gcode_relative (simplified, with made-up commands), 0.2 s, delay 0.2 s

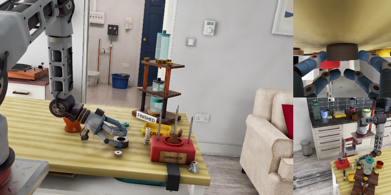R 702 -262 37, 2 -91 -42, 100 1 2, 58, tips 19 -36 146, 18 38 147, -18 10 140, -18 -11 141. Base. Camera -230 -342 454, 96 0 -26, 3 -100 10

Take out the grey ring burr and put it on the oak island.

G91 G1 X0.0 Y0.0 Z0.0 A0.0 B0.0 C0.0 S77.5
M100 (thumb) 0.0 -5.1 0.0
M100 (index) 0.0 5.9 0.0
M100 (middle) 0.0 18.3 3.5
M100 (ring) 0.0 -17.8 3.5
